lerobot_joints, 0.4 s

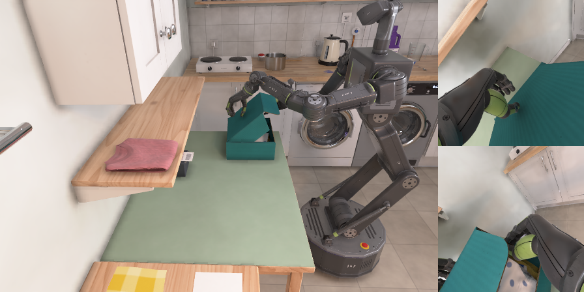R joints 23 14 -48 115 -36 -92 151, 530 -104 989, 91 29 -30, 23 -95 -22, 2, tips 15 36 125, 22 52 126, 4 53 127, -12 51 121, -28 49 110. L joints 75 11 -63 62 49 -71 27, 658 23 1009, -1 1 -100, -94 33 1, 27, tips 15 -26 125, 21 -68 125, 4 -67 125, -12 -68 121, -28 -70 109. Torso joints 459. Base. Camera 668 1381 1625, 6 -86 -51, -100 -5 -3
{"right_j1.pos": 23.3, "right_j2.pos": 14.2, "right_j3.pos": -48.3, "right_j4.pos": 115.2, "right_j5.pos": -36.3, "right_j6.pos": -92.3, "right_j7.pos": 150.7, "right_grip.pos": 2, "right_thumb_x.pos": 15.5, "right_thumb_y.pos": 35.7, "right_thumb_z.pos": 124.6, "right_index_x.pos": 21.6, "right_index_y.pos": 52.1, "right_index_z.pos": 125.7, "right_middle_x.pos": 4.2, "right_middle_y.pos": 53.4, "right_middle_z.pos": 126.5, "right_ring_x.pos": -12.3, "right_ring_y.pos": 51.3, "right_ring_z.pos": 121.3, "right_little_x.pos": -27.7, "right_little_y.pos": 48.7, "right_little_z.pos": 109.6, "left_j1.pos": 75.4, "left_j2.pos": 10.7, "left_j3.pos": -63.2, "left_j4.pos": 62.2, "left_j5.pos": 49.3, "left_j6.pos": -70.6, "left_j7.pos": 26.6, "left_grip.pos": 28, "left_thumb_x.pos": 14.8, "left_thumb_y.pos": -26.0, "left_thumb_z.pos": 124.6, "left_index_x.pos": 20.6, "left_index_y.pos": -67.7, "left_index_z.pos": 124.9, "left_middle_x.pos": 4.2, "left_middle_y.pos": -67.4, "left_middle_z.pos": 125.2, "left_ring_x.pos": -12.5, "left_ring_y.pos": -67.9, "left_ring_z.pos": 121.3, "left_little_x.pos": -27.9, "left_little_y.pos": -69.5, "left_little_z.pos": 109.3, "t1.pos": 459.3, "forward.pos": 0.0, "left.pos": 0.0, "turn_left.pos": 0.0}

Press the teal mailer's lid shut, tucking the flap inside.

{"right_j1.pos": 23.3, "right_j2.pos": 14.2, "right_j3.pos": -48.2, "right_j4.pos": 115.2, "right_j5.pos": -36.2, "right_j6.pos": -92.2, "right_j7.pos": 150.7, "right_grip.pos": 28, "right_thumb_x.pos": 15.5, "right_thumb_y.pos": 25.2, "right_thumb_z.pos": 124.4, "right_index_x.pos": 21.6, "right_index_y.pos": 68.2, "right_index_z.pos": 126.0, "right_middle_x.pos": 4.2, "right_middle_y.pos": 68.2, "right_middle_z.pos": 125.7, "right_ring_x.pos": -12.7, "right_ring_y.pos": 68.3, "right_ring_z.pos": 121.6, "right_little_x.pos": -27.6, "right_little_y.pos": 69.9, "right_little_z.pos": 109.5, "left_j1.pos": 74.8, "left_j2.pos": 11.3, "left_j3.pos": -63.4, "left_j4.pos": 63.6, "left_j5.pos": 48.9, "left_j6.pos": -70.8, "left_j7.pos": 27.3, "left_grip.pos": 28, "left_thumb_x.pos": 14.6, "left_thumb_y.pos": -26.0, "left_thumb_z.pos": 124.6, "left_index_x.pos": 21.1, "left_index_y.pos": -68.5, "left_index_z.pos": 124.9, "left_middle_x.pos": 4.2, "left_middle_y.pos": -67.1, "left_middle_z.pos": 125.1, "left_ring_x.pos": -12.4, "left_ring_y.pos": -67.8, "left_ring_z.pos": 121.2, "left_little_x.pos": -28.0, "left_little_y.pos": -70.1, "left_little_z.pos": 109.3, "t1.pos": 459.2, "forward.pos": -0.1, "left.pos": 0.1, "turn_left.pos": 0.0}
